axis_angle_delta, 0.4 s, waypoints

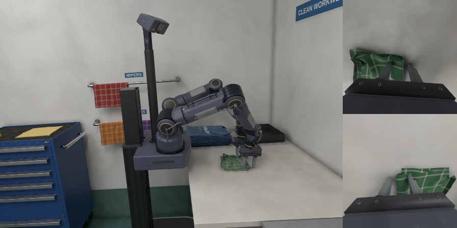R 498 -101 815, -7 8 -99, -100 -1 7, 43. L 497 33 815, -6 -9 -99, 100 0 -6, 45. Base. Camera 120 -1312 1420, -3 97 -22, 100 2 -7

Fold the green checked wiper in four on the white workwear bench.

right position: -0.4 0.0 -0.3; rotation: 0.18 -0.96 -0.20 0.2; gripper: 3.1
left position: -0.4 0.0 -0.3; rotation: 0.26 -0.90 -0.36 0.4; gripper: 3.1
base: 0.0 0.0 0.0
